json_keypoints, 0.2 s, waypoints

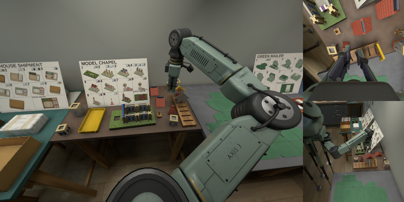R 698 -163 1009, -1 1 -100, 93 -36 -1, 16. Base. Head -5 43. Camera 239 -8 1346, 73 -6 -68, -9 -100 0
{"arm": {"points": [699.3, -164.0, 1128.6, 681.4, -156.6, 1008.8, 715.2, -169.7, 1008.5]}, "base": [0.0, 0.0, 0.000], "head": [-0.089, 0.746]}

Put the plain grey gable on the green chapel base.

{"arm": {"points": [716.3, -233.2, 1123.7, 697.7, -231.9, 1003.8, 734.0, -234.6, 1003.6]}, "base": [0.3, 0.1, 0.000]}
